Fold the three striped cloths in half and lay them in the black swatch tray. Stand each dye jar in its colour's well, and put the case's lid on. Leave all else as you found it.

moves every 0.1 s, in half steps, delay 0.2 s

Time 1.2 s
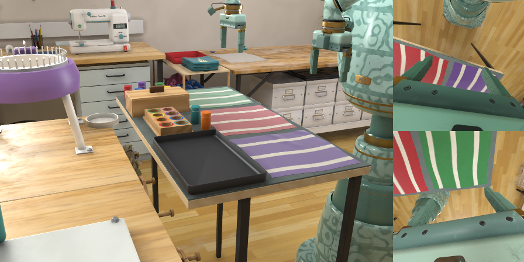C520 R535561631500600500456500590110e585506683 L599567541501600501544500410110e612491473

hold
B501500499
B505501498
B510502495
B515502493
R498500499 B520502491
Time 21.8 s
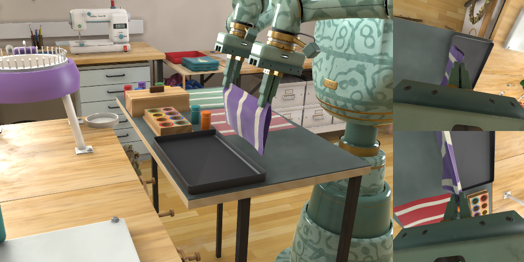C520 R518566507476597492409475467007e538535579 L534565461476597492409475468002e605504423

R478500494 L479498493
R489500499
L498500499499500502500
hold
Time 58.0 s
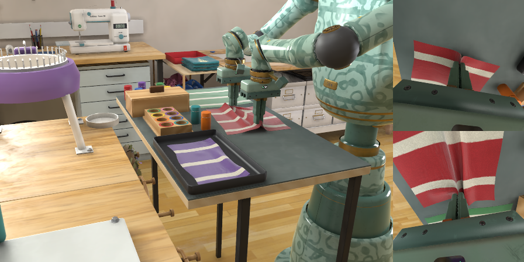C520 R533599583500600500406500466002e564554647 L548598535500600501406500467002e576531469

R499454497e473474503 L503452499
R499454493e470472499 L503452495
R500452488e468472496 L501452489
R500452484502500501500 L501452482499500502500
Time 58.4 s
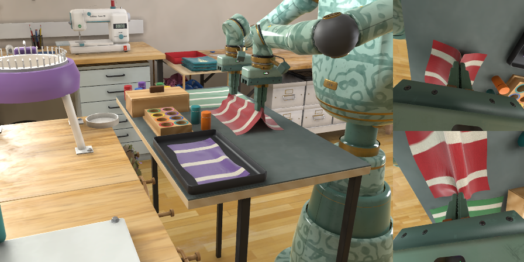C520 R533589582500600500406500467002e559549647 L548588535500600500406500467002e574524467

R499450477501500503500 L502450476
R499450469 L502450471499500502500
R498456467499500502500 L502456469
R497464464498500503500 L501464466499500502500
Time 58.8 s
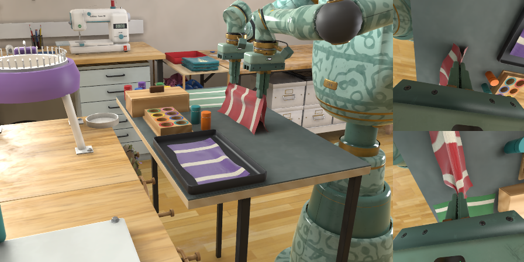C520 R533578578499600500406499467002e550542644 L549577531498600500406499467002e574516461

R497470461 L501472462498500503500
R498478455498500503500 L502480455498500503500
R497486448497500505500 L499484449498500503500
R497488436498500508500 L498488439497500505500
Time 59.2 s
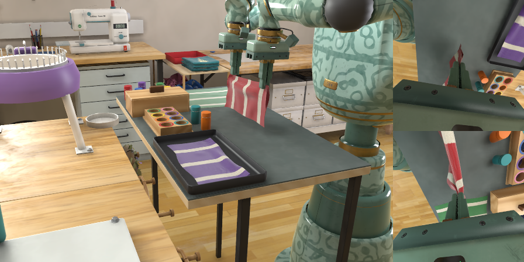C520 R532570570497600499406497467002e542537637 L549570523496600499406496467002e577511454

R498488427498498508500 L498490427496498507500e535500446
R494488421498498508500 L495490419496498507500
R493490415495500509500 L495490416495500509500
R491492414494500510500 L490490413495500509500
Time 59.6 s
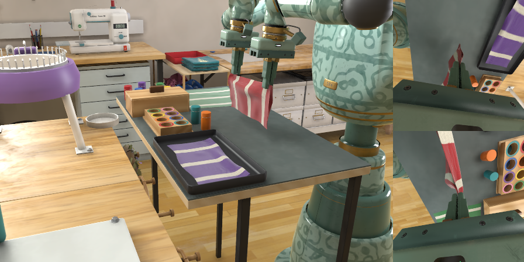C520 R531568555492600498406492466002e536536622 L548567508492600497406491466002e584510442

R490492416496500511500e484486427 L489492415497500510500
R486492420496500511500e487484430 L484494419496500511500
R483492426494500510500e497498436 L481496425494500510500
R477494436494500510500e507510444 L477496436495500509500
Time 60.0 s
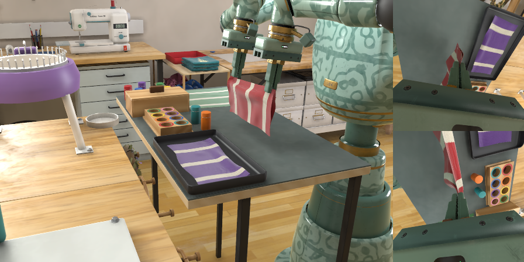C520 R529566536485599495407484467002e533534605 L546565490485599495407484467002e595510431

R472496447496500511500 L472496447497500510500
R466500458496500511500 L467498456496500511500
R462500462494500510500 L462500462496500511500
R456500464493500512500 L456500464496500511500
